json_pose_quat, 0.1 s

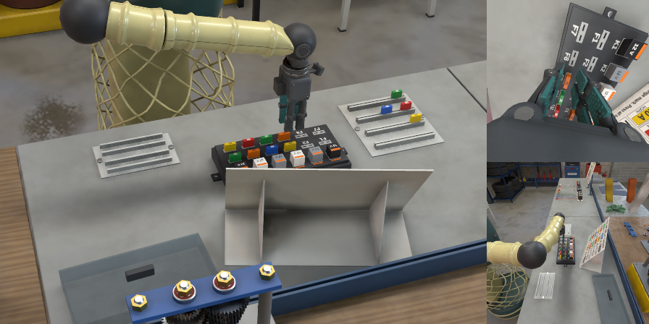R 707 -38 99, 0 1 -100, 96 -27 0, 24. Base. Camera 1933 -1039 1336, -62 43 -66, 56 83 2
{"arm": {"position": [0.707, -0.038, 0.099], "rotation": [0.003, -0.795, -0.606, 0.000], "gripper": 0.024}, "base": [0.000, 0.000, 0.000]}

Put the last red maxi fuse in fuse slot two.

{"arm": {"position": [0.716, 0.016, 0.109], "rotation": [0.003, -0.796, -0.606, 0.001]}}
